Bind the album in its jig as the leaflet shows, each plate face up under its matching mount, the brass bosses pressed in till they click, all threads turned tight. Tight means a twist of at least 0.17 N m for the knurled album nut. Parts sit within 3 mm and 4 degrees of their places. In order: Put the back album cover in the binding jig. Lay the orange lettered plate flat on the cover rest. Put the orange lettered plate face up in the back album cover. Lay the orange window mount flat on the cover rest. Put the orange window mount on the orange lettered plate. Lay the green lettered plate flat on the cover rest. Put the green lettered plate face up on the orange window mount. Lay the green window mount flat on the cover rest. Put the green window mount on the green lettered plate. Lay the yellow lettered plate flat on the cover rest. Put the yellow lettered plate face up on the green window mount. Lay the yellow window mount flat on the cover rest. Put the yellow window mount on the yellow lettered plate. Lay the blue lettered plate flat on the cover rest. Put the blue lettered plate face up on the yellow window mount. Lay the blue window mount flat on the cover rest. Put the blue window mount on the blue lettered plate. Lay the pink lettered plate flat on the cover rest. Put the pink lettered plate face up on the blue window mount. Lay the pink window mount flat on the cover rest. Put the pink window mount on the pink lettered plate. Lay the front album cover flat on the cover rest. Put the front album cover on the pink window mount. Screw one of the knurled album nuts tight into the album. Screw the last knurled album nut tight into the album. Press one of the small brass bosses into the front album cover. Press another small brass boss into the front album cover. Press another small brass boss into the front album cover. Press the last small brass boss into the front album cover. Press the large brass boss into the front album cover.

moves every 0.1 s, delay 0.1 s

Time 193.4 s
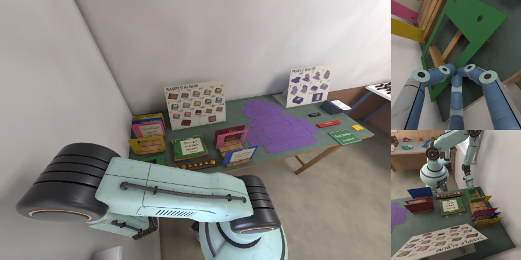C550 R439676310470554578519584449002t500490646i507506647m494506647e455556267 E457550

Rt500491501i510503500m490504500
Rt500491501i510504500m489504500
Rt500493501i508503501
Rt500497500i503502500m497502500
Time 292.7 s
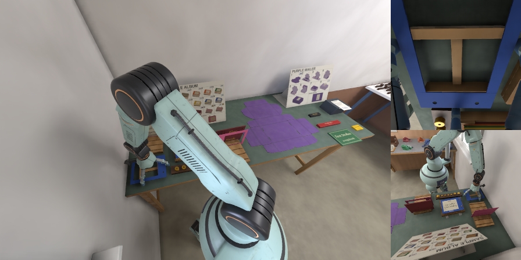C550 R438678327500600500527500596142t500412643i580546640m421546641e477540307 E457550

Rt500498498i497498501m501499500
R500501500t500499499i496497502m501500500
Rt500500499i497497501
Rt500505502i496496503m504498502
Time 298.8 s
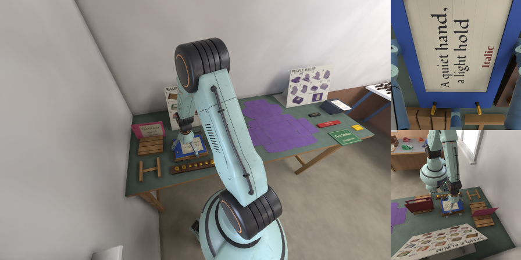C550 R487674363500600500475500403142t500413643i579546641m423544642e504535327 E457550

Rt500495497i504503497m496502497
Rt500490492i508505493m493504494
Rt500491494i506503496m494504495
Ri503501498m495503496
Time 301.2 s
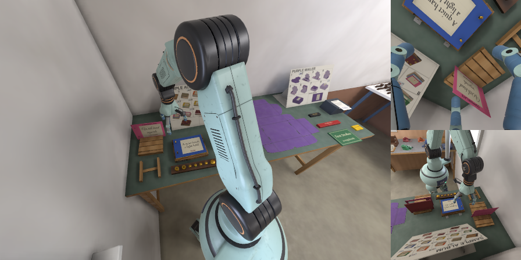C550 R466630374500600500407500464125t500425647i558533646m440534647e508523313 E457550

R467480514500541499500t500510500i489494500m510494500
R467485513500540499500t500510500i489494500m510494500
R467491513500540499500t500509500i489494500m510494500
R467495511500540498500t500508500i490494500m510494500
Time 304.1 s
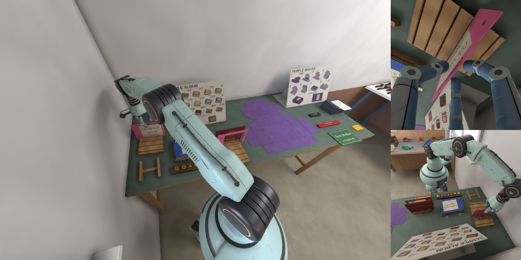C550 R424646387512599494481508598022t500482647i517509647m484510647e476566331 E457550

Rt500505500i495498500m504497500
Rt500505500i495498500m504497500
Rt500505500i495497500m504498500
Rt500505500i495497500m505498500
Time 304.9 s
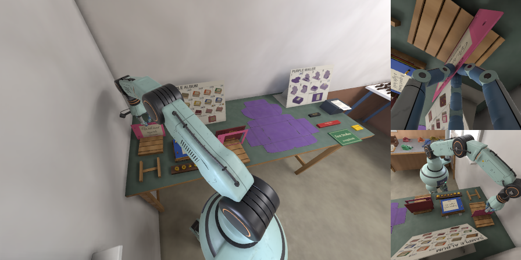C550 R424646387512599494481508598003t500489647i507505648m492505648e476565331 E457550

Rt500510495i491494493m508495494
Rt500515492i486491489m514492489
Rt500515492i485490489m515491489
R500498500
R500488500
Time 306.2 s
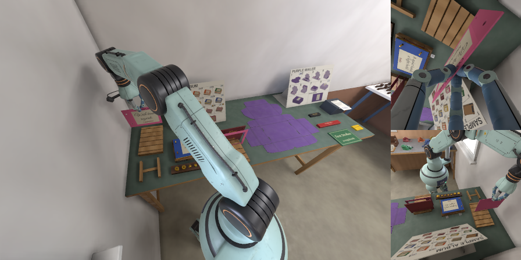C550 R425612383509599506475497597000t500492646i506504646m494504646e483545321 E457550

R505502469509459499500
R505512467510455497500
R505513467511455495500
R506513467512455492500t500513493i485490489
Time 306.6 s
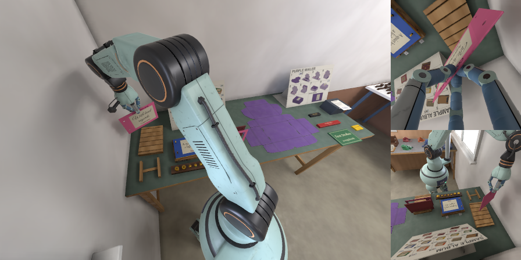C550 R427609371501597524428484567000t500492646i506504646m494504646e493527306 E457550

R506514467513455490500
R506515467514457489500
R506516467514459487500
R506519467515459485500
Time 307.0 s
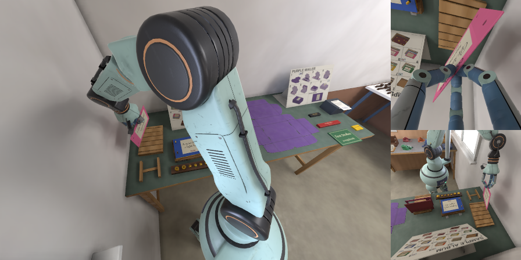C550 R430616356491590543400492495000t500492646i505504646m494504646e502517292 E457550

R505522467517460483500
R505524467518461481500
R505525468519462480500
R505527468520463478500
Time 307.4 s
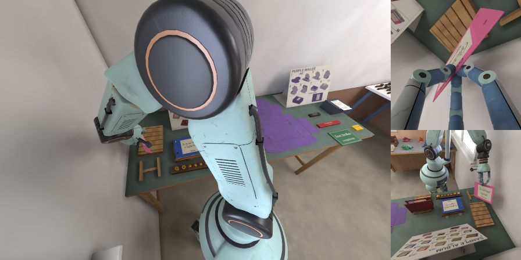C550 R432626341482579558424526441000t500492646i505504646m494504646e502516286 E457550

R505528467521465476500
R505528467522467475500
R504529468523468474500
R504531470522472475500
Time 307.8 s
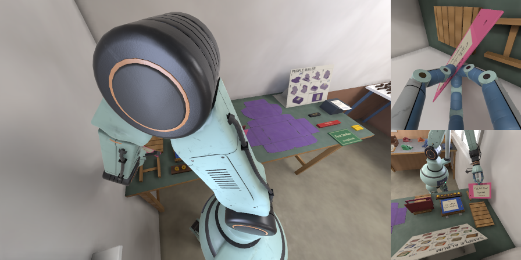C550 R434637329475568569471563428000t500492646i505504646m494504646e493519282 E457550

R504533473520476476500
R503532482514484484500
R502527492506493493500
R501516498
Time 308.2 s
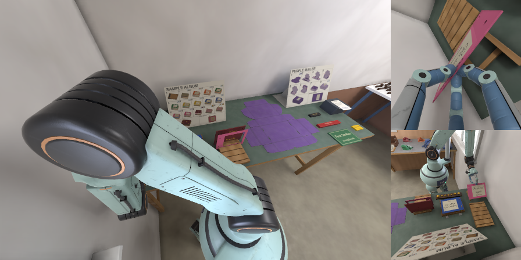C550 R436651318469555578519584449000t500492646i505504646m494504646e472534275 E457550

R501505500
R501500500500500500500
hold
R500501499t500512493i486491490m513492491
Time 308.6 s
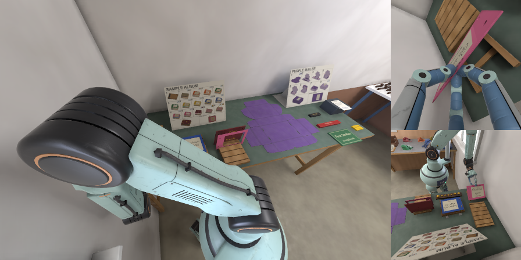C550 R436654317469554578520584450000t500492646i505504646m494504646e471535275 E457550

R501506496t500510495i488492492m511493493
R503511492t500509495i490493493m509494494
R504514490t500508496i491493494m508494495
R504516490i492494494m507495495
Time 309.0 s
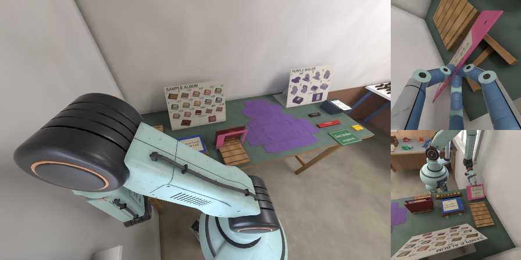C550 R437657316469554578520584449000t500491646i506505646m494505646e469537273 E457550

R503517491t500507497i492494495m507495496
R503517492i493494495m506495496
R502517493
R502518495i493494496m506495496
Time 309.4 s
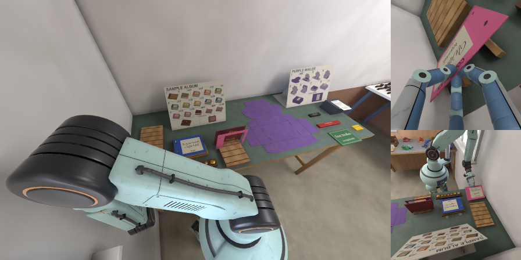C550 R439664312469554578520584450000t500491647i506505646m494505646e463544270 E457550

R502519496t500506497
R502519496
R501517497i493494495m506495496
R501515498
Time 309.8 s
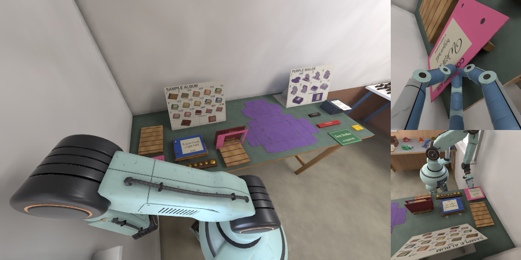C550 R439673309469554578520584450001t500491647i506506647m493506646e457554267 E457550

R501509499
hold
hold
Ri494493495m505494496
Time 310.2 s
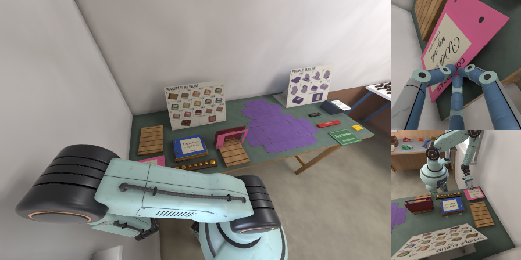C550 R440676309469554578520584450002t500491646i506507647m493507646e455556267 E457550

Rt500502499i498496497m502496498
Rt500495500i505500499m495500500
Rt500490500i510503499m490503500
Rt500490500i511503500m490503500
Rt500492500m492503500
Rt500497500m497501500
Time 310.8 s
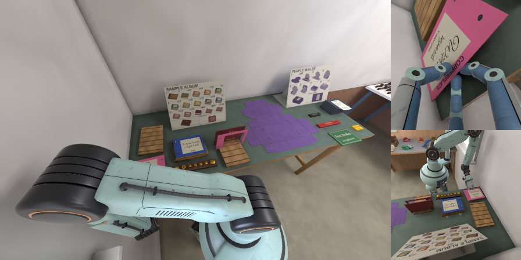C550 R440676309469554578520584450020t500482646i515509646m485509646e455556267 E457550

Ri501500500
R500500499t500501500
R502502493
R505502487
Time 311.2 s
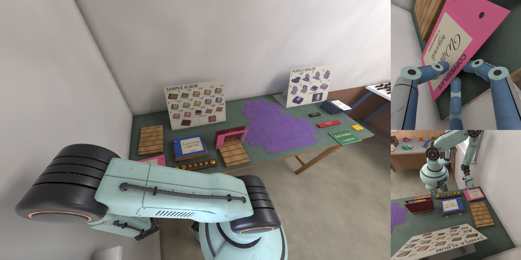C550 R440676309469554578520584449024t500480646i518510647m483510646e455556267 E457550

R506494485
R505486486
R504482491500501500500
R502482495
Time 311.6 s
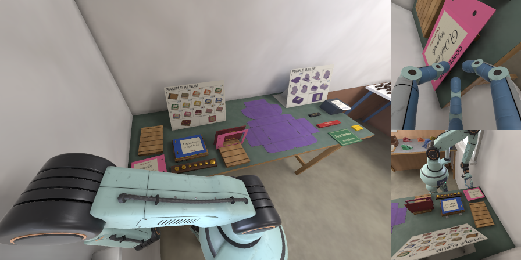C550 R442671302469554578520584449023t500480646i518510646m483510646e458551261 E457550

R501489498
R500497499
hold
hold
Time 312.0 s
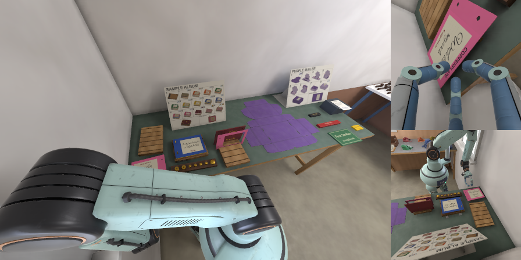C550 R443669302469554578520584449023t500480646i518510646m483510646e460548260 E457550

R499497503495506507500t500493500i505503500m494504500
R499493506489512514500t500481500i516509500m484509500
R499489509483519521500t500471500i525515500m475515500
R499487511478526527500t500465500i531518500m469518500
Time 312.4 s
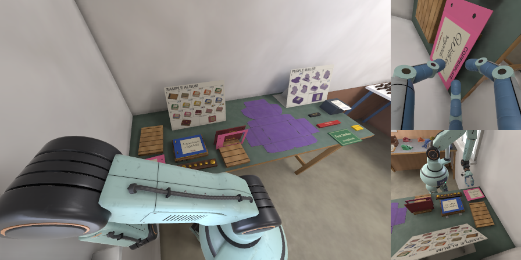C550 R442666304471561574494576436055t500463647i530517647m470517647e465542265 E457550

R499486512477530528500t500463500i534520500m466520500
R498486512477531527500t500465499i534520498m466520498
R498486512478532525500t500466492i534520489m466520489
R498486512478534524500t500469485i528516485m471516485
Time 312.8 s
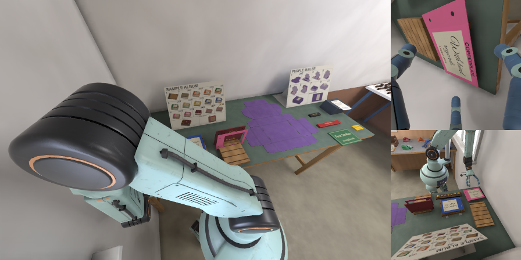C550 R442661308476573564443542430140t500422647i567539647m433539647e473533273 E457550

R498487512479536523500t500479486
R499489512479537521500t500490492
R499492512480537519500t500496497m497502497
R498496512481538517500t500499498
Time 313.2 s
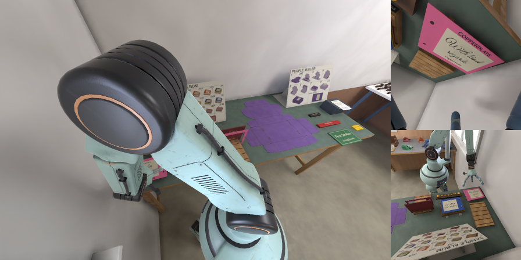C550 R441656313482586548403493475142t500396633i589551633m410552633e487523283 E457550

R498500512482540515500t500500499i501501499
R498504512482541514500
R498507512483541512500
R499510512483543510500
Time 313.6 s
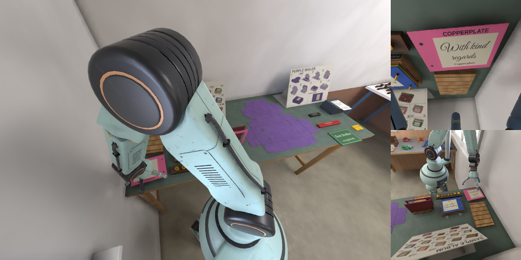C550 R440658318488594532413475542142t500396632i590552633m410552633e489523289 E457550

R499512512484543508500
R499513512485544507500
R499513511486544504500
R498512511486544502500
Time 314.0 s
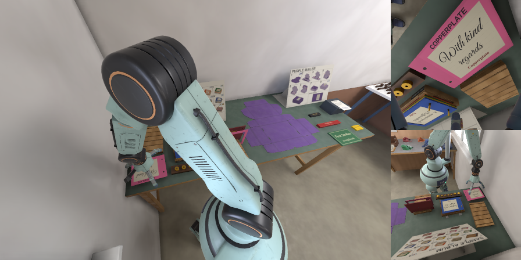C550 R440663323495599515462484591142t500396632i590552633m410552632e485528297 E457550

R498513511487544501500
R499516510489541500500
R499520506493526499500
R500522503497512499500
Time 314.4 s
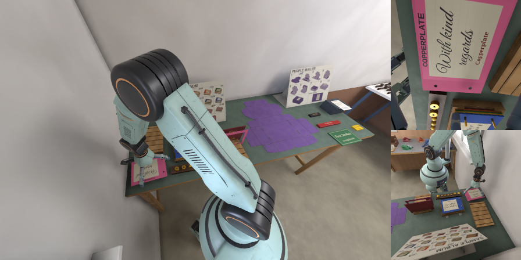C550 R439670327499600501518500598142t500396632i590552632m410552632e481535305 E457550

R500515501499504500500
hold
hold
hold
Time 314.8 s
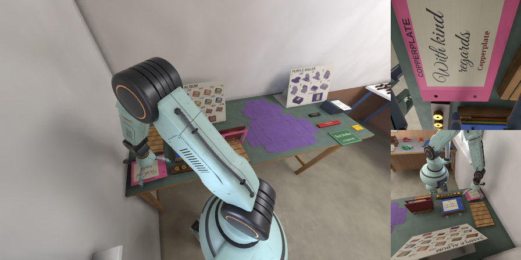C550 R439674327499600500521501598142t500396632i590552632m410552632e479538306 E457550

R500505499t500506505i495497504m505497504
R500509498501500499500t500512509i490494508m511494508
R500510499t500512509i490494508
R500508500t500511508m509495507
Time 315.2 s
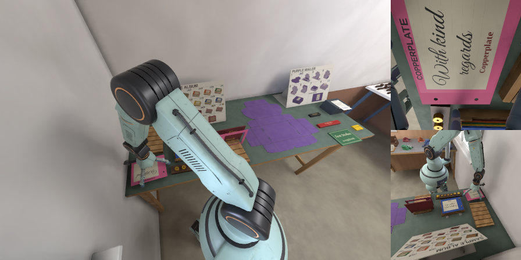C550 R439677327500600500521500598142t500406639i583548639m418547639e477540307 E457550

R500504500t500510507i489494508m510494508
Rt500500499i495497503m503498502
Rt500501499i493495503m504497501
Rm503498500
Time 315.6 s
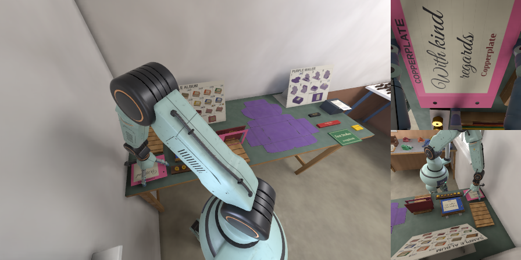C550 R439678327500600501521499598142t500410642i578545642m423544643e477540307 E457550

Rt500506503i494495503m505498502
Ri495496503
hold
Rt500504502
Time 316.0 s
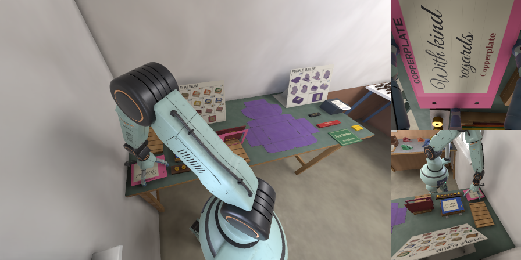C550 R439678327500600501521499598142t500412643i578545642m425543643e477540307 E457550

R500498500i494495504m503498502
R500487501500499500500
R501474502500497500500
R506460506499490500500
R511451511499482500500i496495503
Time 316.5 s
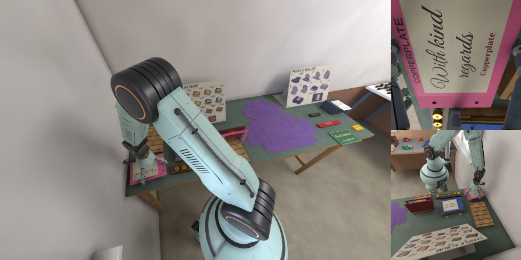C550 R439672327500600501519499598142t500411643i577545642m425543643e480536305 E457550

R513445514500477500500
R514444515500475499500
R515444516500474499500
R516444517499472499500
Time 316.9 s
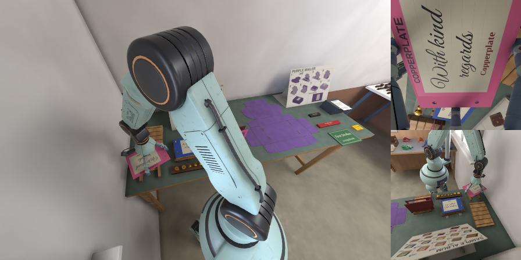C550 R445646334500600501482499598142t500411643i578545642m425543644e499521299 E457550

R518445518499469499500
R521446520500465500500
R525452522500460499500
R528458524500455499500t500505502m502498501
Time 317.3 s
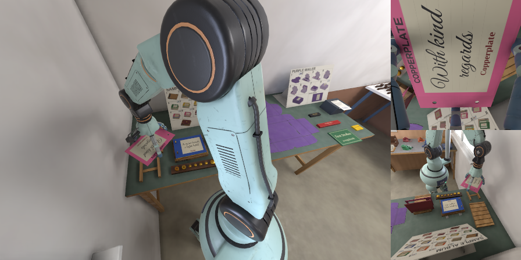C550 R452625341499600500442499582142t500411643i578544642m425543644e509515295 E457550

R530471523500453499500
R532484522500452500500
R533500521500452500500
R533514520500452499500
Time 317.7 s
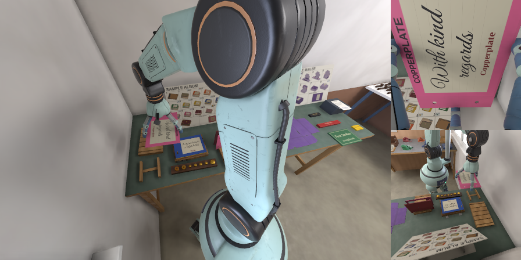C550 R465611351499600500403499524142t500412643i578545642m425543644e518512292 E457550

R533529519500453499500
R532541517500454500500
R529549513500460500500
R526553510500465499500
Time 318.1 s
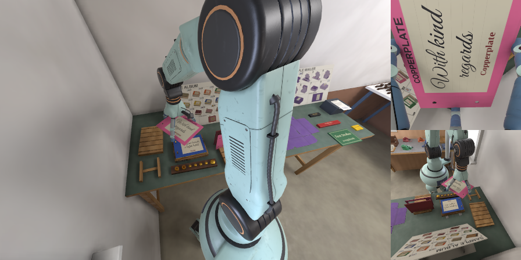C550 R480623359499600499411499454142t500412643i578545642m425543644e518514298 E457550

R523556508501468500500
R521557507501471500500
R521558506500473500500
R519553506500475500500
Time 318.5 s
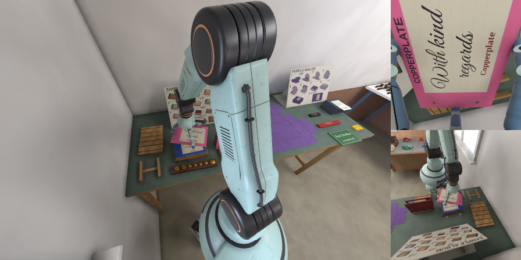C550 R491650364500600498449498414142t500412643i578545642m425543644e513523315 E457550

R515544505501480500500
R510529503501487500500
R506515501501493500500
hold
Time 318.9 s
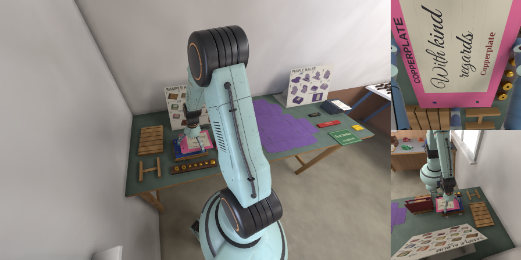C550 R497666366500600498473498404142t500412643i578545642m425543644e512530325 E457550

hold
R499500499500500500500
hold
R499500500
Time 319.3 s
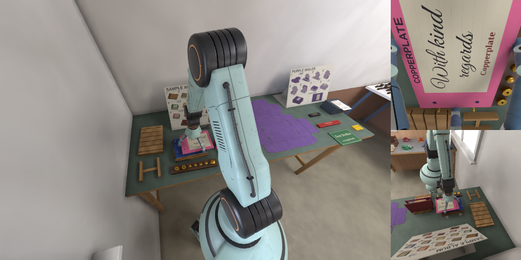C550 R497667366500600499474499403142t500412643i578545642m425543644e512530325 E457550

R494500499
R487501497
R482501495
R481500495
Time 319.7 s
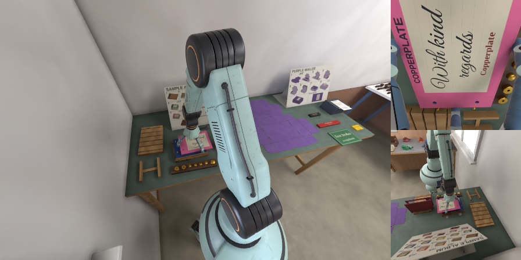C550 R493667365500600499474499403142t500412643i578545642m425543644e509530324 E457550

R484501496
R487502497
R493501498
hold
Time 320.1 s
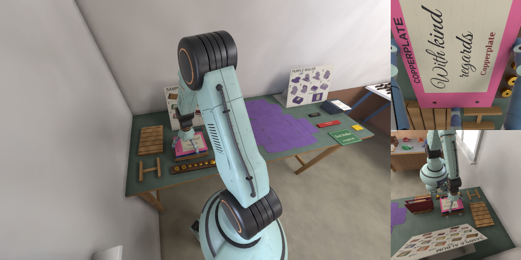C550 R487667363500600499474499403142t500412643i578545642m425543644e507531324 E457550

hold
R500500500
hold
R500502500
R500505500
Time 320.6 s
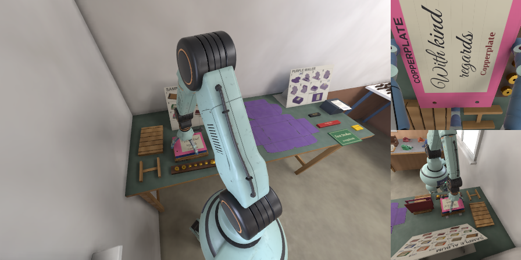C550 R487668363500600499474499403142t500412643i578545642m425543644e506531324 E457550

R500506500
R500505500
R500505500
R500506500
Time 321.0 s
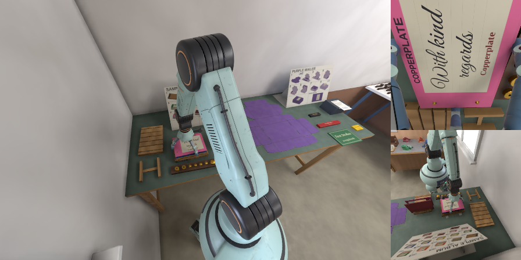C550 R486670363500600499474499403142t500412643i578545642m425543644e505533325 E457550

R500506500
R500505500
R500505500
R500504500
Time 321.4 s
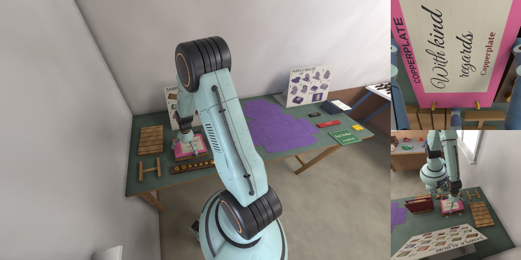C550 R486672363500600499474499403142t500412643i578545642m425543644e505534326 E457550

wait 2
Ri495496503m501498501
Rt500502501i498498501m500499500
Rt500499500i501500500m500501500
Rt500497498i502501498m498502498
Rt500496497i504502497m496502497
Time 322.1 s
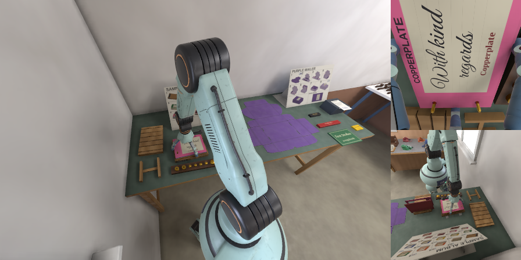C550 R486673363500600499474499403142t500410642i579545642m424543643e504534327 E457550

Rt500491493i508505493m491505493
Ri507504494
Ri504502496
Rm497502498
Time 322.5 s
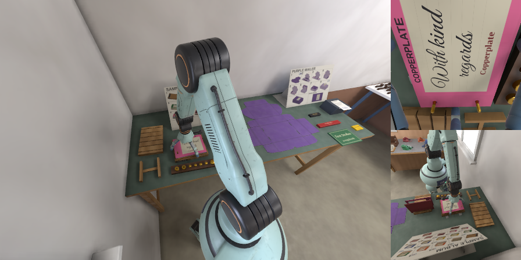C550 R486673363500600499474499403142t500402636i586549636m416548637e504534327 E457550

hold
hold
R500493500
R500481500t500500501
R500474500
